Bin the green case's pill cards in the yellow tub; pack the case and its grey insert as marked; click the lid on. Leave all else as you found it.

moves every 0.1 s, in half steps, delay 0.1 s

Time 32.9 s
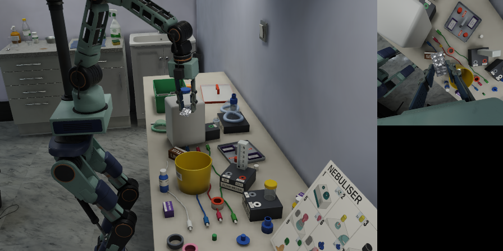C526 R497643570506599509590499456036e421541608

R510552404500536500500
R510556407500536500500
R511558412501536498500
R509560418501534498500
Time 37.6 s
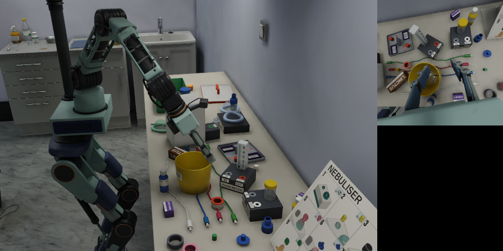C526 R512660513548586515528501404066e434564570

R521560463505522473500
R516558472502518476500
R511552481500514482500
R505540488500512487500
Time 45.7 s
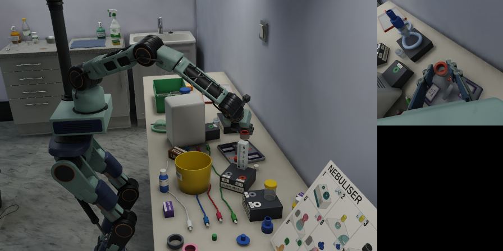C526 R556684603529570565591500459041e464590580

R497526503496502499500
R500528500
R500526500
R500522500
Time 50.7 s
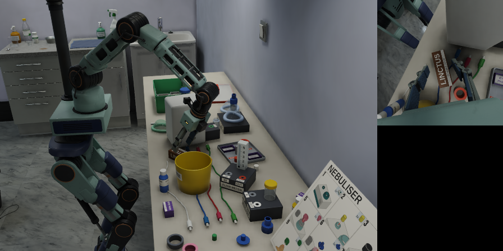C526 R491687578465588533569500573070e451570581

R500528500500500500500
R500518500
hold
R500502500
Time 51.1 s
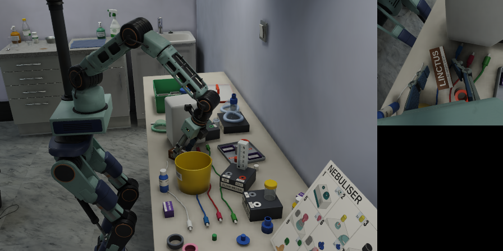C526 R491693578465588533569501573070e454574580

R500500500500500500473
hold
hold
hold
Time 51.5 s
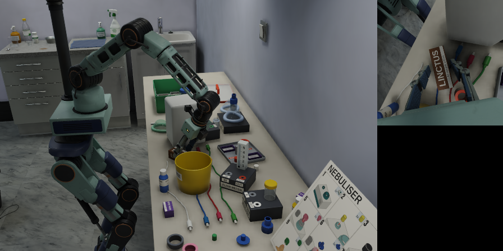C526 R491693578465588533569501573058e454574580

hold
hold
R498500499500500500497
R498492499
R500480500
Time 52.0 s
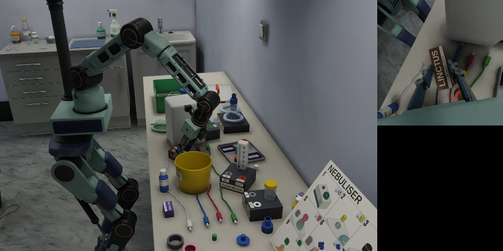C526 R491693578465588533569501573045e454574580

R502466501
R500458500
R500462500
R500472500
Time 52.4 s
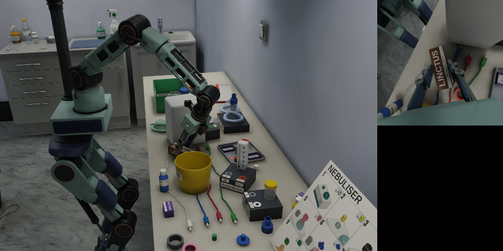C526 R491687578465588533569501573045e452571581

R499486502
hold
hold
hold
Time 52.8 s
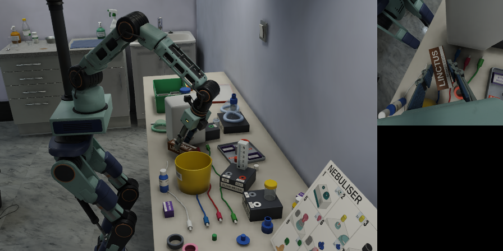C526 R491683578465588533569501573045e451569582

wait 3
R501480498500502500500
R500456500
R500430500500506500500
R500412500500508500500
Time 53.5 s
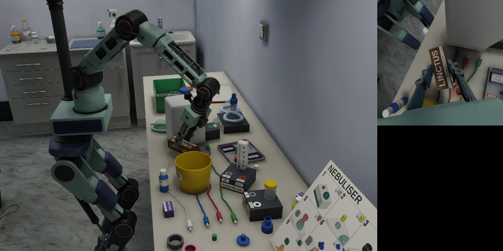C526 R491679578465588533569501572045e449567583

R500400500500508500500
R500394500502508501500
R500392500502508501500
R499396502502508501500
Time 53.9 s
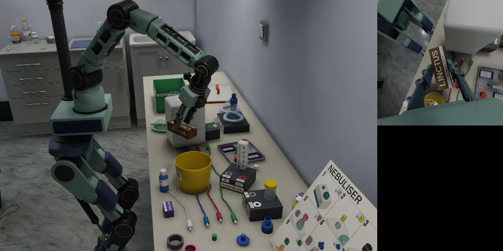C526 R491658578467588535574500568045e442558587

R497396513502510501500
R497402526500510500500e469472518
R496420551500510500500
R495444574502510501500
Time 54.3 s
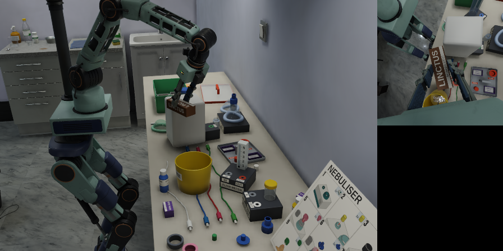C526 R491636581470588537578500562045e435552592

R494472594502508501500
R495492603502508501500
R494502607502510501500
R494504607502510501500
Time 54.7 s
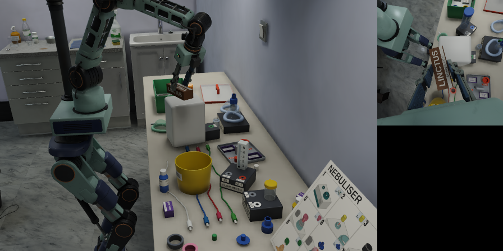C526 R490628600472588539582501557045e429545600

R492504606502508501500
R492502606500508500500
R492502606500508500500
R492502606503508500500
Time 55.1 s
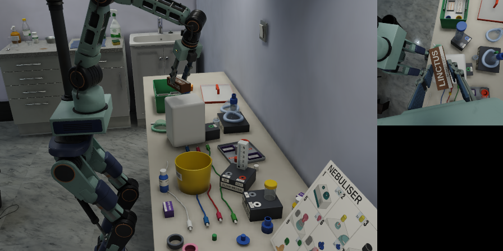C526 R488629623474587541586501551045e423541609

R492504606503508500500
R492504606502508501500
R494502607500508500500
R495502605501508498500
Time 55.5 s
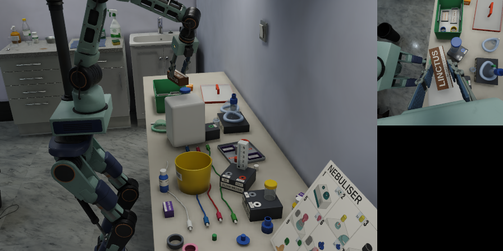C526 R486630647477587543589502545045e420539615

R492504603503510500500
R492504606503510500500
R494502607500508500500
R492502606500508500500
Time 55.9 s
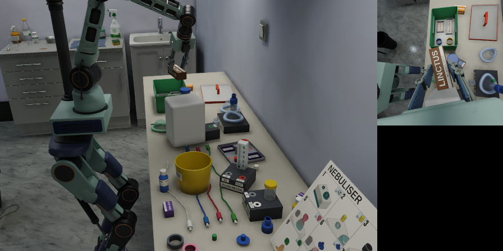C526 R485632670480587545592501539045e419539620

R492504606503510500500
R492504606503510500500
R493504604501508498500e524508518
R494508607501508498500e527512520
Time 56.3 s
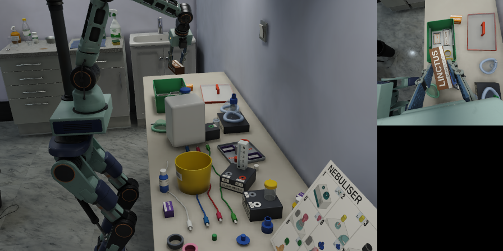C526 R483633693482587546594502533045e422540625

R495518603503510500500
R493530601503510500500
R496542595503508500500
R495554590500508500500
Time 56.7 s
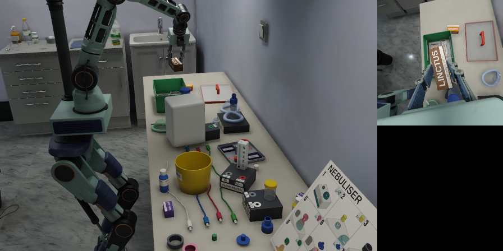C526 R481637716485587547596502527045e429543631

R497562584501510498500
R497568578501510498500
R496570573503508500500
R497568568503508500500
